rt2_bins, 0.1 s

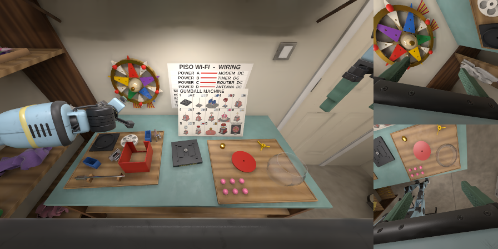R 357 -386 459, 0 0 -100, 0 -100 0, 110. L 584 331 286, 84 33 -42, -52 71 -48, 110. Base. Head 0 44. Camera 120 0 628, 72 0 -70, 0 -100 0

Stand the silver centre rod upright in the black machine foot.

0 128 128 128 128 128 128 0 112 146 120 127 141 147 0 128 128 128 128 128
